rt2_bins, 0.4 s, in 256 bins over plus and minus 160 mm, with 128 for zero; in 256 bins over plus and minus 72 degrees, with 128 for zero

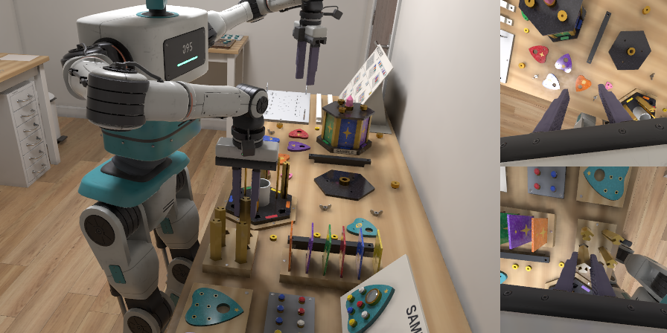R 382 -173 131, 0 0 -100, -97 -24 0, 25. L 350 390 287, -1 0 -100, 69 -72 0, 61. Base. Camera 691 -968 683, -31 83 -46, 93 37 4

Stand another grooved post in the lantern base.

0 107 172 170 128 128 96 218 128 128 128 128 128 128 134 128 128 128
